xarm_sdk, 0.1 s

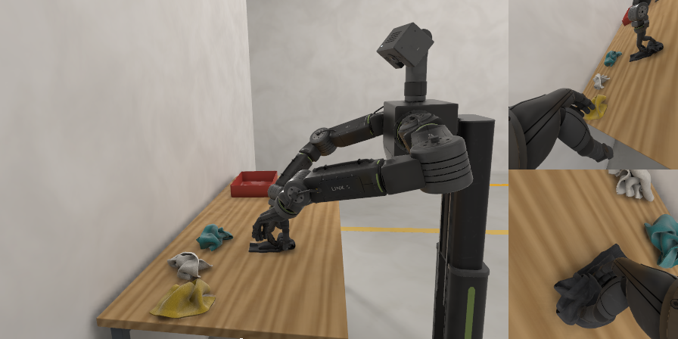R 519 -172 40, -47 -16 -87, 83 27 -50, 41, tips 13 13 105, 18 66 105, 3 66 105, -11 66 102, -23 68 92. L 459 355 272, 7 -5 -100, -82 57 -8, 66, tips 12 0 104, 18 -78 105, 4 -79 105, -11 -79 102, -23 -80 90. Base. Camera 302 1256 676, 21 -95 -22, -98 -20 -6
right.set_servo_cartesian([518.8, -172.0, 40.2, -150.3, 0.2, 107.9])
right.set_gripper_position(430)
right.move_thumb(12.5, 12.6, 104.6)
right.move_index(17.9, 65.8, 105.4)
right.move_middle(3.2, 66.2, 105.2)
right.move_ring(-10.5, 66.3, 102.4)
right.move_little(-23.3, 67.9, 92.2)
left.set_servo_cartesian([459.1, 354.7, 271.6, -175.2, 0.1, -125.1])
left.set_gripper_position(694)
left.move_thumb(12.4, -0.2, 104.3)
left.move_index(17.8, -78.5, 105.1)
left.move_middle(3.7, -78.7, 105.1)
left.move_ring(-10.5, -79.0, 102.5)
left.move_little(-23.0, -80.1, 89.5)
base.move(0.0, 0.0, 0.0)

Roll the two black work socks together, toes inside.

right.set_servo_cartesian([526.8, -169.6, 40.6, -154.8, 0.1, 106.9])
right.set_gripper_position(465)
right.move_thumb(12.5, 11.1, 104.6)
right.move_index(17.9, 67.2, 105.4)
right.move_middle(3.2, 67.6, 105.2)
right.move_ring(-10.5, 67.7, 102.4)
right.move_little(-23.3, 69.4, 92.2)
left.set_servo_cartesian([459.2, 354.7, 271.7, -175.2, 0.1, -125.1])
left.set_gripper_position(697)
left.move_thumb(12.4, 0.0, 104.3)
left.move_index(17.8, -78.3, 105.1)
left.move_middle(3.7, -78.6, 105.1)
left.move_ring(-10.5, -79.2, 102.4)
left.move_little(-22.9, -80.1, 89.4)
base.move(0.0, 0.1, 0.0)
